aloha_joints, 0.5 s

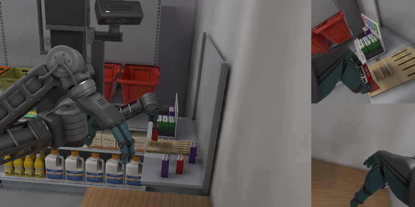R joints 94 136 -36 134 110 -99 32, 174 -491 564, 1 0 -100, 87 -49 1, 96, tips 15 -12 123, 21 106 124, 4 106 125, -13 107 122. L joints -10 17 8 131 -19 -109 77, 380 427 161, 13 -1 -99, -8 -100 0, 31, tips 15 -14 124, 15 -77 125, 7 -44 65, -10 -42 56. Torso joints 475. Base. Camera 211 -1143 953, 9 92 -38, 99 -7 7
[-0.182, 0.294, 0.145, 2.279, -0.324, -1.896, 1.336, 0.33, 0.015, -0.014, 0.124, 0.015, -0.077, 0.125, 0.007, -0.044, 0.065, -0.010, -0.042, 0.056, 1.637, 2.375, -0.634, 2.332, 1.915, -1.727, 0.556, 1.00, 0.015, -0.012, 0.123, 0.021, 0.106, 0.124, 0.004, 0.106, 0.125, -0.013, 0.107, 0.122, 0.475, 0.000, 0.000, 0.000]

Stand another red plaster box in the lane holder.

[-0.064, 0.437, 0.418, 2.118, -0.105, -1.838, 1.139, 0.17, 0.015, -0.027, 0.122, 0.016, -0.065, 0.123, 0.007, -0.045, 0.063, -0.010, -0.043, 0.056, 1.638, 2.375, -0.634, 2.332, 1.915, -1.727, 0.556, 1.00, 0.015, -0.012, 0.123, 0.021, 0.106, 0.124, 0.004, 0.106, 0.125, -0.013, 0.107, 0.122, 0.475, 0.000, 0.000, 0.000]
